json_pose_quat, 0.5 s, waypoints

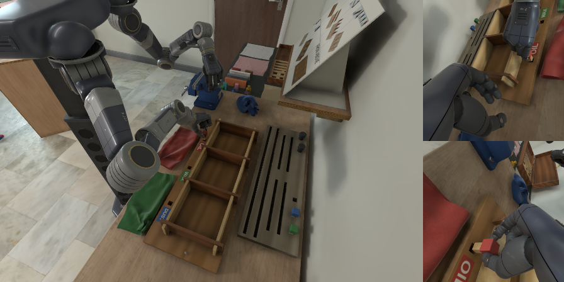R 392 -82 65, 34 -12 -93, 40 92 3, 7, tips 15 32 124, 15 63 125, 7 45 63, -10 42 56, -22 42 51. L 425 103 182, 1 -5 -100, -35 94 -5, 22, tips 16 -28 125, 24 -65 125, 7 -65 125, -10 -40 66, -21 -39 59. Base. Camera 390 -731 720, 4 68 -74, 100 -4 1
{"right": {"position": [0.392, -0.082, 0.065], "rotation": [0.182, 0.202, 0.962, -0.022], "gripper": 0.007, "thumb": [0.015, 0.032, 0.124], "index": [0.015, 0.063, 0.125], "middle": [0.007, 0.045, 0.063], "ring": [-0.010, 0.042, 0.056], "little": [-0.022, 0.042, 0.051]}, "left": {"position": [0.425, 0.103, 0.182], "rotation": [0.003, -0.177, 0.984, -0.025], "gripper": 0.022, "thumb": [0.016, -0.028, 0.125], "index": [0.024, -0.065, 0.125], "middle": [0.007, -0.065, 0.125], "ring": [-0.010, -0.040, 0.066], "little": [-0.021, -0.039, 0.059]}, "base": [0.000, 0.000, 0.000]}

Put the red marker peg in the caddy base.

{"right": {"position": [0.391, -0.082, 0.063], "rotation": [0.190, 0.203, 0.960, -0.033], "gripper": 0.000, "thumb": [0.017, 0.050, 0.117], "index": [0.018, 0.045, 0.118], "middle": [0.007, 0.044, 0.063], "ring": [-0.010, 0.042, 0.057], "little": [-0.022, 0.042, 0.050]}, "left": {"position": [0.425, 0.103, 0.183], "little": [-0.021, -0.039, 0.060]}}
